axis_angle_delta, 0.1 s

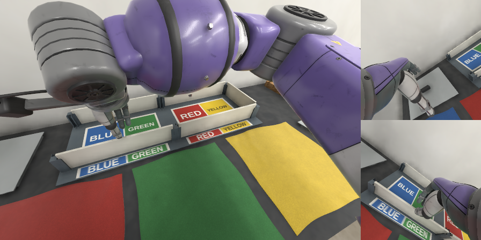R 487 33 97, 2 0 -100, 100 5 2, 13, tips 16 32 124, 21 60 125, 4 61 125, -12 61 121. L 470 360 228, 0 0 -100, -100 0 0, 96, tips 15 12 123, 21 -106 124, 4 -106 125, -12 -107 122. Base. Head -20 41. Camera 212 -29 335, 71 -26 -66, -34 -94 0

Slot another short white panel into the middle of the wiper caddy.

right position: 0.1 -0.4 0.0; gripper: 1.4; index: 0.0 0.0 0.0; middle: 0.0 0.0 0.0; ring: 0.0 -0.1 0.0
